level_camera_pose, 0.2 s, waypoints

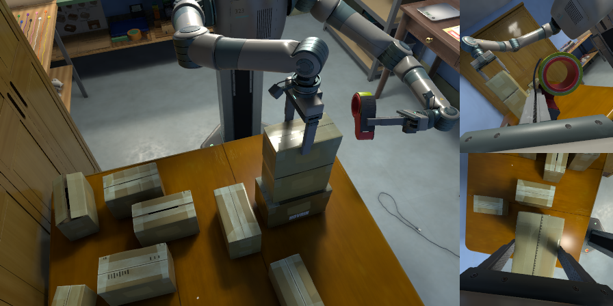R 159 700 640, 0 100 0, -29 0 96, 104. L 449 833 820, -100 0 -1, 0 52 85, 3. Base. Camera 1085, -3 77 64, 100 4 0
R540675410500600500471500596104 L612708455400500499500552585003 B500500500

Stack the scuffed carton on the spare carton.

R540675410500600500471500596122 L612708455400500499499552585000
